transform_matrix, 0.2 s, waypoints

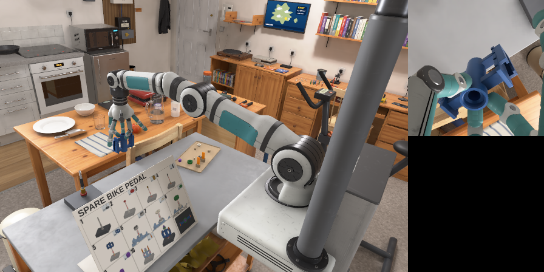R 814 26 1117, 0 0 -100, 100 1 0, 24, tips 0 -21 147, 89 -29 145, 11 15 146, -13 16 147, -100 -32 140. Base. Camera -113 677 1721, 52 -71 -47, -78 -62 7
matrix: -0.008 1.000 -0.002 0.814 1.000 0.008 -0.001 0.026 -0.001 -0.002 -1.000 1.117; gripper: 0.024; thumb: 0.000 -0.021 0.147; index: 0.089 -0.029 0.145; middle: 0.011 0.015 0.146; ring: -0.013 0.016 0.147; little: -0.100 -0.032 0.140
base: 0.000 0.000 0.000

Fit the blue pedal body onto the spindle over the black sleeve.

matrix: -0.011 1.000 0.001 0.814 1.000 0.011 -0.002 0.025 -0.002 0.001 -1.000 1.117; gripper: 0.010; thumb: 0.000 -0.010 0.141; middle: 0.005 0.010 0.142; ring: -0.004 0.005 0.141
base: 0.002 0.055 0.002
